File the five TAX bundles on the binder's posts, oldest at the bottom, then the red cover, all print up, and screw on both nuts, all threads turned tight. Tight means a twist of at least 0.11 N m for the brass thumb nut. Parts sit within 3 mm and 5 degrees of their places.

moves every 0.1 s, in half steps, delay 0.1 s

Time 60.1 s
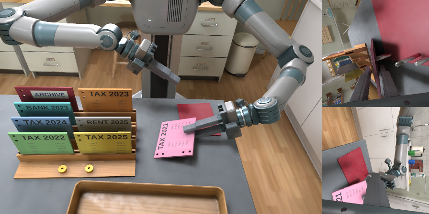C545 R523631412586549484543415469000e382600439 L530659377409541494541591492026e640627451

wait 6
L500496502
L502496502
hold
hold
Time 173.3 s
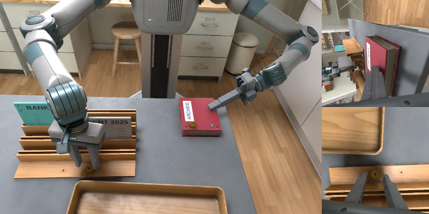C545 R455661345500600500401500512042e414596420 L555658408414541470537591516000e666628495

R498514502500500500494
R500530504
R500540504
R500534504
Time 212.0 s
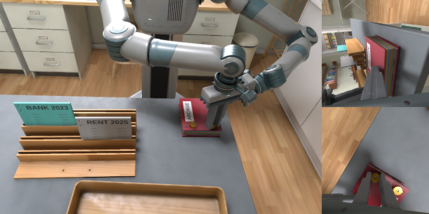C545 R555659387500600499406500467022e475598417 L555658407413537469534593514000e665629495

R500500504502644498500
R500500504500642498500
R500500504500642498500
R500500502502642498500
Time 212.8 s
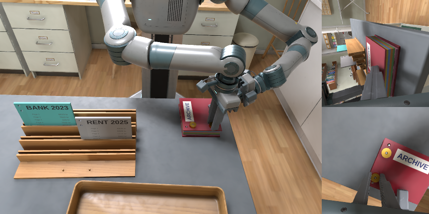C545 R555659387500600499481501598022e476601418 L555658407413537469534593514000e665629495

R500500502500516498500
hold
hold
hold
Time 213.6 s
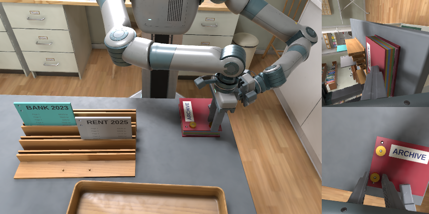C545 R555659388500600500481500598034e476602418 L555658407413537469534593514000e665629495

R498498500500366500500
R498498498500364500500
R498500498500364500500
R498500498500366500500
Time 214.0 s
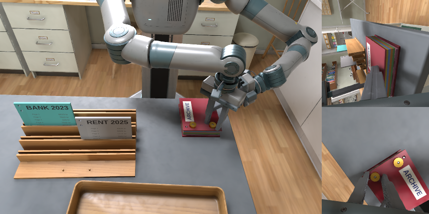C545 R555659388500600500416500555034e476600417 L555658407413537469534593514000e665629495

R498500500500366500500
R500500500500366500500
R498500500500366500500
R498500500500366500500
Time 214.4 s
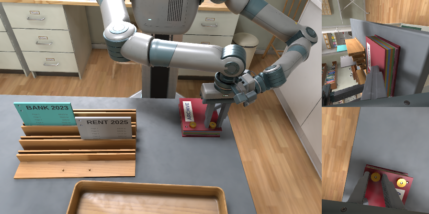C545 R555659388500600500403500477034e475598417 L555658407413537469534593514000e665629495

R498500500500366500500
R500500498500364500500
R500500498500364500500
R498500498500372500481
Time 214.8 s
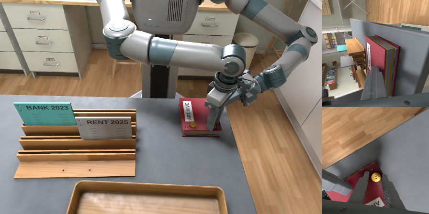C545 R555659388500600500449500414034e475596417 L555658407413537469534593514000e665629495

R498500500500410500500
R500500502502454500500
hold
R500500502502506500500
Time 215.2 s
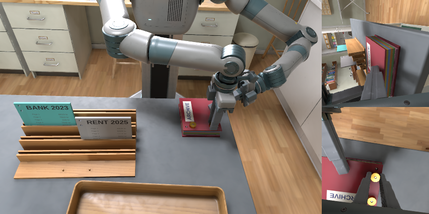C545 R555659387500600499505499400022e475595417 L555658407413537469534593514000e665629495

R500500502500548500490e504514502
R500500502500592498500
R500500502500626498500
R500500502500640498500
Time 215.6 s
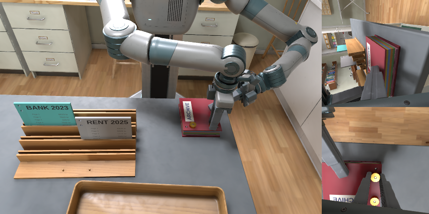C545 R555659387500600499484499401022e475596417 L555658407413537469534593514000e665629495

R500500502502644498500
R500500502502646498500
R500500502502644498500
R500500502500646498500
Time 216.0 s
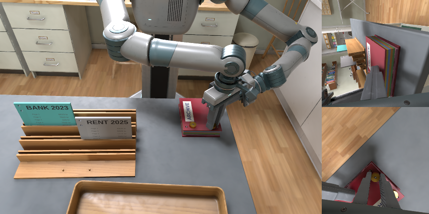C545 R555659387500600500417500445022e475597417 L555658407413537469534593514000e665629495

R500500502500646498500
R500500502500646498500
R500500502502644498500
R500500502502638498500 L498534504
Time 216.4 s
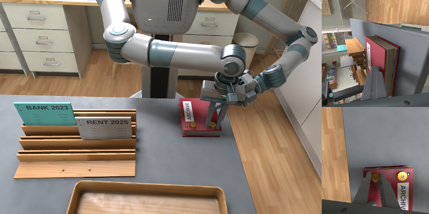C545 R555659387500600499401500516022e475599417 L555658407413537469534593514000e665629495

R500500502500604500500 L498532504
R498500502500564500500 L498528504
R498500502500534500500 L498522504
R498500502500524500500 L498520504
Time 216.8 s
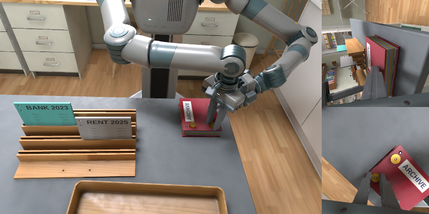C545 R555659387500600499438500579022e476600417 L555658407413538469535593514000e665629495

R498500502500522500500 L498516504
R498500502500520500500 L498512504
R498500502500520500500 L498508504
R498500502500518500500 L498504504
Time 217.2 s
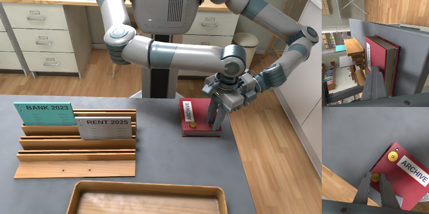C545 R555659387500600500448500585022e476600417 L555658407413539469536592515000e666629495

R498500502500514500500
hold
hold
hold
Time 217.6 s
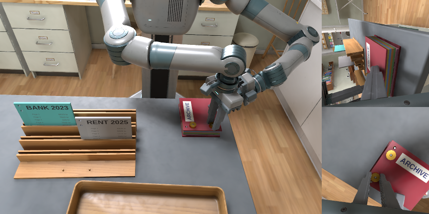C545 R555659387500600500454500589022e475600417 L555658407414540469537591516000e666628494

hold
hold
R498504502
hold
hold
R498504502500502500520
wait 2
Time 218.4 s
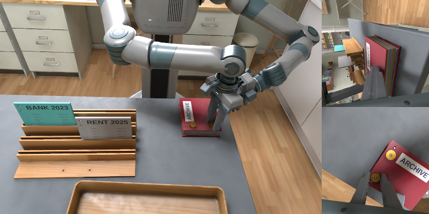C545 R555660387500600500455500589041e476600417 L555658407414541469537591516000e666628494

hold
R498486502500502498504 L498500504
R498464502 L500492504
R498436502500500500509 L500480504
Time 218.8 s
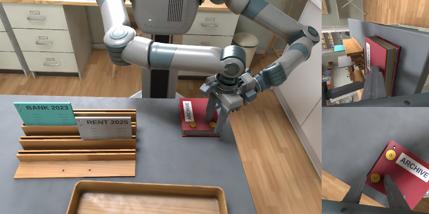C545 R555659387500600500456500590046e475601417 L555658407414541469537591517000e666628494

R498412502 L504466504
R500402502500500500505e510428498 L512454509
R500410504 L525444513
R498434504 L537436516
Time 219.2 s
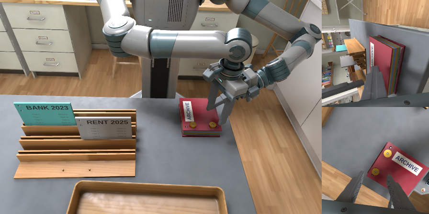C545 R555645387500600500456500590060e476592417 L556653408414541470538591517000e667625494

L547436518
R498486502 L547442518500502500530
L543452518
L531466513
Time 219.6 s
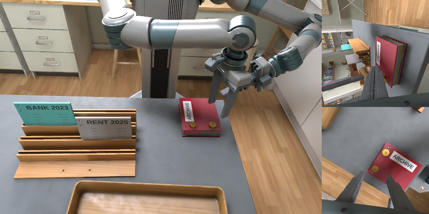C545 R555639388500600500456500590060e476586417 L564642411414542470538591517016e671616500

hold
hold
hold
hold
hold
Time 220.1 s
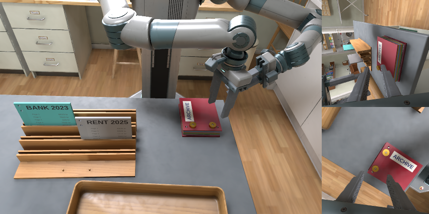C545 R555639387500600500456500590060e476586417 L568639412414541470538591517030e673612503

L498498504
hold
hold
hold
hold
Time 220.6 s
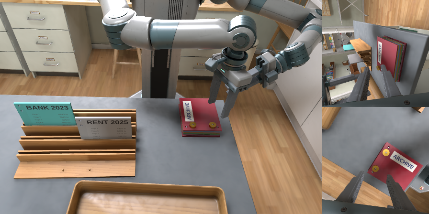C545 R555639387500600500456500590060e476586417 L568639412414541470538591517030e673612503

hold
hold
hold
hold
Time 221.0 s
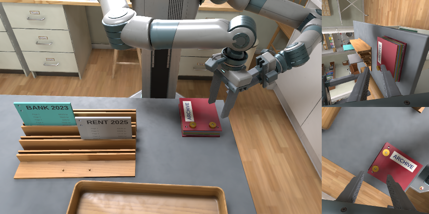C545 R555639387500600500456500590060e476586417 L568639412414541470538591517030e673612503

hold
hold
hold
hold
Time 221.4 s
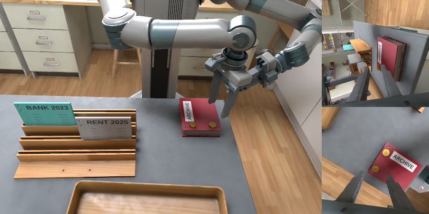C545 R555639387500600500456500590060e476586417 L568639412414541470538591517030e673612503

done
